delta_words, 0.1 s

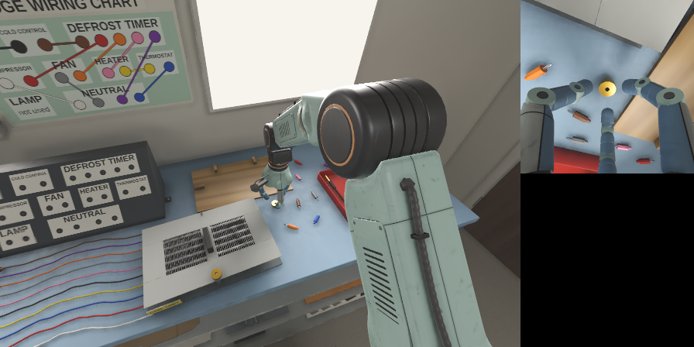R 51 593 502, 0 100 0, -20 0 98, 42, tips 0 -29 146, 25 15 146, -25 15 146. Base. Camera 633, 0 69 72, 100 0 0

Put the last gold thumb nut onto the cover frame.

R down 6 away 1 tipaway 0 close 5t500504500i496498500m503498500 B500500500
